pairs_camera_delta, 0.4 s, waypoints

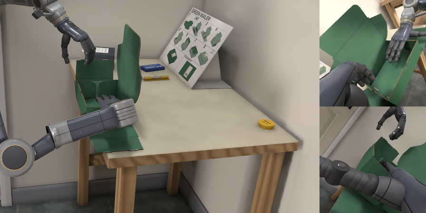R -176 61 1306, -18 63 76, -26 -77 58, 96, tips 122 1 32, 27 143 97, 4 153 102, -18 145 97, -33 122 87. L -289 -160 1405, -1 94 35, -97 -9 23, 58, tips 15 -10 124, 21 -83 125, 4 -83 125, -13 -84 122, -27 -86 109. Base. Camera 1389, 9 -91 -40

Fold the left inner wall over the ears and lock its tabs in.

R: position x=-6 y=+12 z=+6 rotation rx=+0.3 ry=+0.1 rz=-0.4 thumb thumb_x=+0 thumb_y=-1 thumb_z=-1 index index_x=-1 index_y=+0 index_z=+0 middle middle_x=+0 middle_y=+0 middle_z=+0 ring ring_x=+0 ring_y=+0 ring_z=+0 little little_x=-16 little_y=+2 little_z=-5 | L: position x=-18 y=-50 z=+36 rotation rx=-3.3 ry=+20.5 rz=+2.7 grip=-1 thumb thumb_x=+0 thumb_y=+0 thumb_z=+0 index index_x=+0 index_y=+0 index_z=+0 middle middle_x=+0 middle_y=+0 middle_z=+0 ring ring_x=+0 ring_y=+0 ring_z=+0 little little_x=+0 little_y=+0 little_z=+0 | base forward=+0 left=+0 turn_left=+0.0
